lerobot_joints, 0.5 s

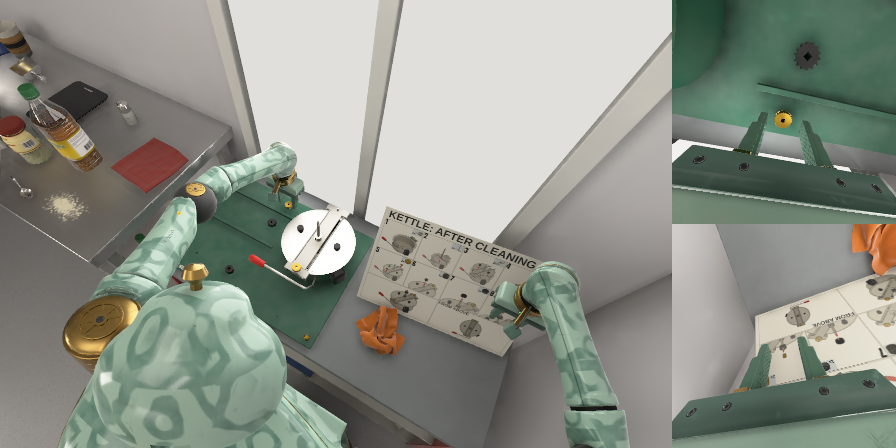R joints 84 55 -73 89 119 -116 70, 531 -357 176, 2 -1 -100, -1 100 -1, 38. L joints 86 27 -101 39 120 -84 36, 629 329 37, 0 0 -100, 0 100 0, 44. Torso joints 308. Base. Camera 120 -118 966, 47 24 -85, 50 -87 2
{"right_j1.pos": 83.7, "right_j2.pos": 55.5, "right_j3.pos": -72.8, "right_j4.pos": 89.1, "right_j5.pos": 118.9, "right_j6.pos": -115.6, "right_j7.pos": 70.1, "right_grip.pos": 34, "left_j1.pos": 85.6, "left_j2.pos": 26.8, "left_j3.pos": -100.9, "left_j4.pos": 38.8, "left_j5.pos": 119.7, "left_j6.pos": -83.6, "left_j7.pos": 36.2, "left_grip.pos": 40, "t1.pos": 307.8, "forward.pos": 0.0, "left.pos": 0.0, "turn_left.pos": 0.0}

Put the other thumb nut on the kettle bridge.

{"right_j1.pos": 83.7, "right_j2.pos": 55.4, "right_j3.pos": -72.8, "right_j4.pos": 89.1, "right_j5.pos": 118.9, "right_j6.pos": -115.6, "right_j7.pos": 70.1, "right_grip.pos": 34, "left_j1.pos": 83.4, "left_j2.pos": 24.6, "left_j3.pos": -100.1, "left_j4.pos": 34.3, "left_j5.pos": 119.0, "left_j6.pos": -82.0, "left_j7.pos": 33.4, "left_grip.pos": 40, "t1.pos": 307.7, "forward.pos": 0.0, "left.pos": 0.0, "turn_left.pos": 0.0}
